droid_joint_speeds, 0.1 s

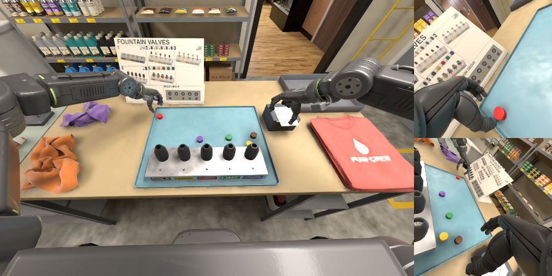R joints 122 74 -122 117 92 -49 9, 486 -266 175, 0 0 -100, 83 56 0, 65, tips 12 0 104, 20 78 106, 6 78 105, -8 34 56, -18 33 50. L joints 101 39 -124 76 97 -30 15, 655 219 74, -1 0 -100, -92 39 0, 42, tips 13 -12 105, 20 -66 106, 5 -66 105, -8 -33 56, -18 -33 50. Torso joints 667. Base. Head -1 53. Camera 127 -3 528, 60 -1 -80, -2 -100 0

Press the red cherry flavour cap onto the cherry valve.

[0.00, 0.01, 0.00, 0.01, 0.00, 0.00, 0.00, 0.18, 0.000, 0.000, 0.000, 0.000, 0.000, 0.000, 0.000, 0.000, 0.000, 0.000, 0.000, 0.000, 0.000, 0.000, 0.000, -0.33, -0.09, 0.01, -0.19, -0.14, 0.23, 0.04, 0.51, 0.000, 0.000, 0.000, 0.000, -0.015, 0.000, 0.000, -0.015, 0.000, 0.000, 0.000, 0.000, 0.000, 0.000, 0.000, 0.000, 0.000, 0.000, 0.00, 0.00, 0.00]
